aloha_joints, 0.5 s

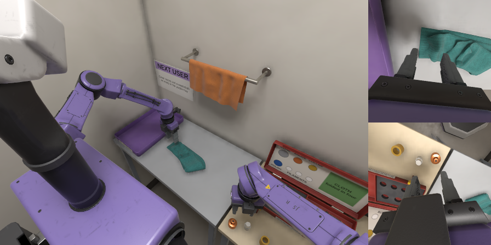R joints 123 68 44 137 63 84 12, 352 -236 952, 0 0 -100, -47 88 0, 46. L joints 109 36 38 88 -47 -58 -141, 535 243 868, -2 -10 -99, -14 -98 10, 48. Torso joints 804. Base. Camera 34 -278 1638, 56 48 -68, 60 -80 -7
[1.894, 0.636, 0.662, 1.531, -0.813, -1.006, -2.453, 0.51, 2.150, 1.190, 0.760, 2.387, 1.095, 1.472, 0.203, 0.49, 0.804, 0.000, 0.000, 0.000]

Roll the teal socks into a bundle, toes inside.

[1.789, 0.619, 0.679, 1.459, -0.848, -0.947, -2.559, 0.51, 2.149, 1.186, 0.762, 2.385, 1.097, 1.471, 0.204, 0.49, 0.804, 0.000, 0.000, 0.000]
